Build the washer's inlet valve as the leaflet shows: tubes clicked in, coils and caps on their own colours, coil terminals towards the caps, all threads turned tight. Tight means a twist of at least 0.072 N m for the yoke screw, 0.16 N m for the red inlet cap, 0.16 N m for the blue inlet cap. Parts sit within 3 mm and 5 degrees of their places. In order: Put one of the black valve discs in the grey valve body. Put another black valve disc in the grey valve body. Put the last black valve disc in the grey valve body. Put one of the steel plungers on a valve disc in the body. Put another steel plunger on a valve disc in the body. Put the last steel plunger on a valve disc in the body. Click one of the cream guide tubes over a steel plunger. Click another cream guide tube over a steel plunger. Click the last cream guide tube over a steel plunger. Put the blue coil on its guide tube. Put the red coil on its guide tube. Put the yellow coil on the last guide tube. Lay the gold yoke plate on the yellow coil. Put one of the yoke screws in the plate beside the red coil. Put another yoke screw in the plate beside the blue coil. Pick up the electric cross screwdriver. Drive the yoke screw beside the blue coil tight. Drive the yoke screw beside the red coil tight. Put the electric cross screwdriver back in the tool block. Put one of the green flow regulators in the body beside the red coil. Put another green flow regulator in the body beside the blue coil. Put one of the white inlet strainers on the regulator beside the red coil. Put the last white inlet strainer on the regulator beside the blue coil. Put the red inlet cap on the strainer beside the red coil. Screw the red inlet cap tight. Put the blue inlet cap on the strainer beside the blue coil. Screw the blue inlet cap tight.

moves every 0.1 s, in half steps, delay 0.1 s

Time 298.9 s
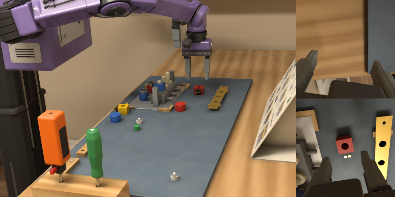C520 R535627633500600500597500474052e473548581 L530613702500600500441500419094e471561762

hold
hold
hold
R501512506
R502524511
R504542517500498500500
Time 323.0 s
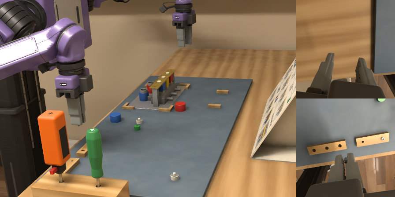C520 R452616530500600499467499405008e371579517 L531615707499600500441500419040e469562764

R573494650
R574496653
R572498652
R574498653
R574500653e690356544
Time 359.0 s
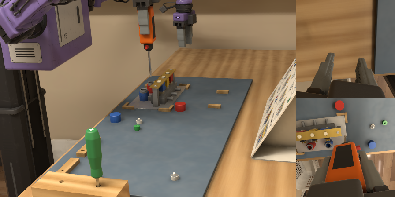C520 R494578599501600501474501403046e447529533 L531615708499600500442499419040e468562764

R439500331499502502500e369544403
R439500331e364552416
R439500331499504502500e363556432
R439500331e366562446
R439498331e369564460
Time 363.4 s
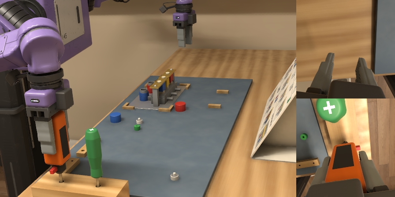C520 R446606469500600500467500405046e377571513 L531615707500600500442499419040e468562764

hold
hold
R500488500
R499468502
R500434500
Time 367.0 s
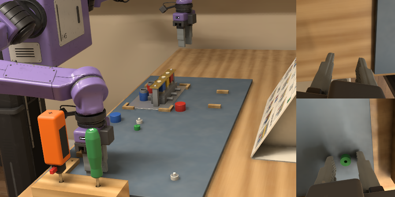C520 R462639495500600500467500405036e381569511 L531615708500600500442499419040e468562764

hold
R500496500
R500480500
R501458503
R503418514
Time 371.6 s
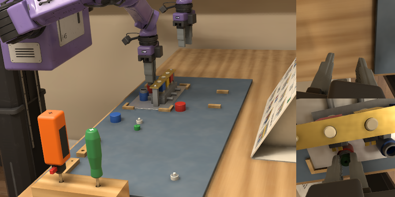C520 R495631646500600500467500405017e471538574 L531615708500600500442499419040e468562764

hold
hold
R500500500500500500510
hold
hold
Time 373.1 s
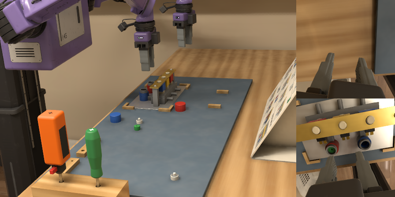C520 R493616634501600500467501405038e466530563 L531615708499600499442499419040e468562764

R472496331e423498357
R469500329e411508361
R469502329e397516364
R467502330e388526375
R469504329e377534384
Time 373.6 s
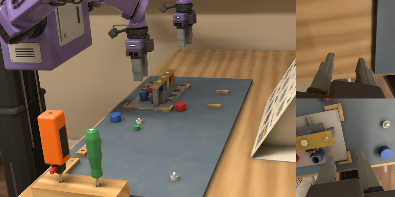C520 R487615598501600501468501405038e445530530 L531615708500600500442499419040e468562764

R470514337e377546399
R473534348e385556416
R477558375e413560440
R482580408e446558461
R489584443e476548478
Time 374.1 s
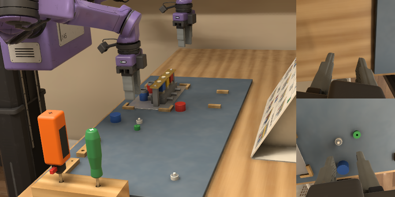C520 R481622570501600501467501405038e424541514 L531615707500600500442499419040e468562764

R493572470
R497548486
hold
hold
hold
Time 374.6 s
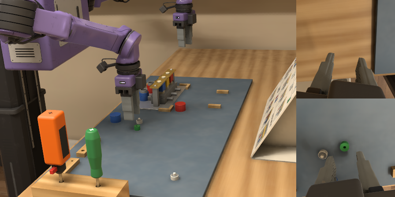C520 R481631566500600500467500405038e423545513 L531615708500600500442499419040e468562764

hold
R504510498
R509518496
R515532495
R518540495
R513538494
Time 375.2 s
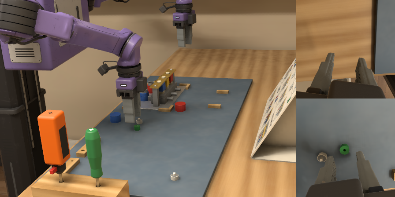C520 R482634566500600500468500405038e425546513 L531615708500600500442499419040e468562764

R507530497
R503516499500500500500
R500508500500500500462
hold
hold
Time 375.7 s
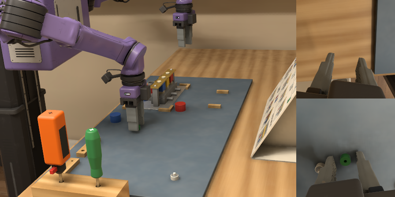C520 R483639565500600500467500405016e428547514 L531615708500600500442499419040e468562764

hold
R500496500
R500482500
R501462503
R501426510e482478498
R502396523
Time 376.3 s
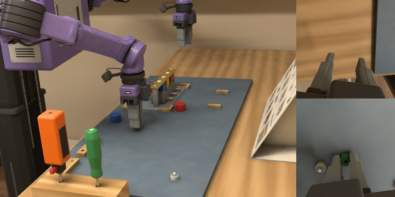C520 R483636565500600500467500405016e426545514 L531615707499600500442499419040e468562764

R502384549
R504394576
R506426610e567438552
R511456637e595444574
R512480654e610456588
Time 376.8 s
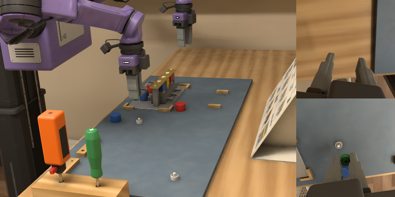C520 R484617578500600499467500405016e433534520 L531615707500600500442500419040e469562764

R512492661e612464604
R511498663e607472612
R511502663e598480621
R509512655e588492622
R508524640e577506615
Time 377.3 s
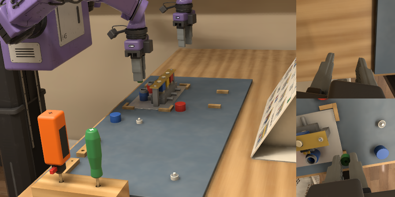C520 R487615609500600499467499405016e455528542 L531615708500600500442500419040e469562764

R507544606e561520591
R506556570e545528564
R502556534e530530535
R501546513
R501530503
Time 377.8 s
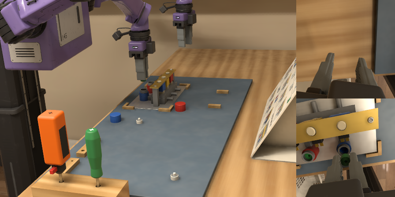C520 R489624626500600499467499405016e464532555 L531615708500600500442499419040e469562764

hold
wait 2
R500500500
hold
R500502500
R497508501
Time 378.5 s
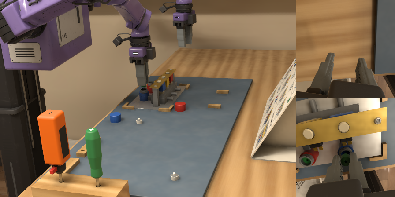C520 R489627626500600500467500405016e465533556 L531615708500600500442499419040e468562764

R497514501
R497518501
R500520500
R500518500
R500514500
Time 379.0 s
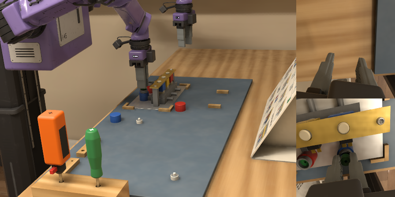C520 R488630627500600500467500405016e465534557 L531615708500600500442499419040e468562764

hold
R498504499
hold
hold
R500500500
R500500500500500500510
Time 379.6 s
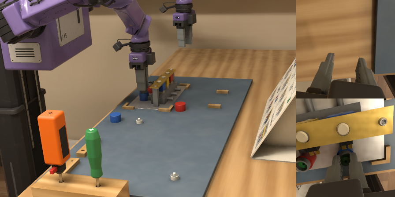C520 R488631627500600500467500405016e466535557 L531615708500600500442499419040e468562764

hold
R500498500
R500484500e497498493
R500464500
R500440493
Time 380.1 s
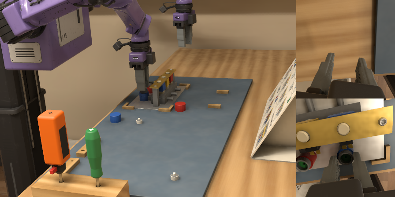C520 R488629627500600500468500405026e465534556 L531615708500600500442499419040e468562764

R497424482
R494426454e459464448
R490438423499500502497e448474425
R487460385e433490396
R485478358e418502382
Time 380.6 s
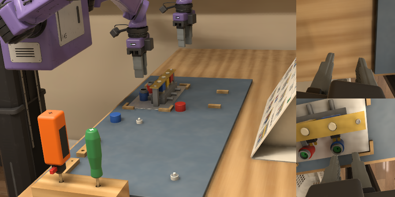C520 R487616617500600500467500405023e457528545 L531615708499600500442499419040e468562764

R481494343e404514375
R480504341e396526380
R480524352e401538395
R482544368e416546416
R485566401e445552441
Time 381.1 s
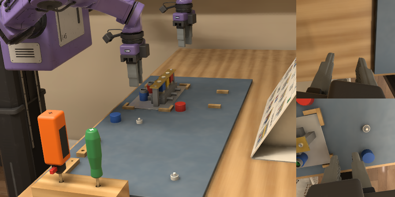C520 R484616590500600500467501405023e441531526 L531615707500600500442499419040e468562764

R489578431
R493572462
R497556482
R499532494
hold
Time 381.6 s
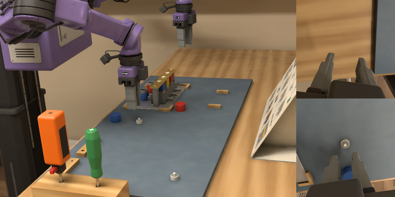C520 R482630578499600500467499405023e435540519 L531615708500600500442499419040e468562764

hold
hold
hold
R505508496
R510518495
R517532492
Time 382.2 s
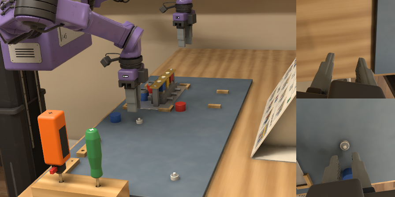C520 R482631578499600500467499405023e435541519 L531615708500600500442499419040e468562764

R519540493
R514540492501500498500
R508532495
hold
R500508500501500498477
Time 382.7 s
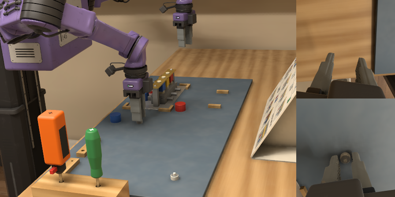C520 R485638577500600500467500405023e438544520 L531615708500600500442499419040e468562764

hold
hold
hold
R500498500e500506500
R500482500e492500495
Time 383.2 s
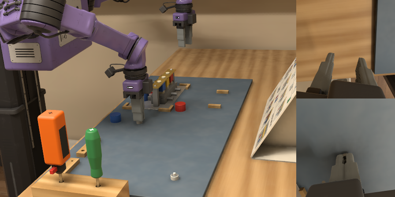C520 R485638577500600500467500405005e438544519 L531615708500600500442499419040e468562764

R501460503
R501420513
R503390528e488446511
R509384557e511438531
R511400587e539438551
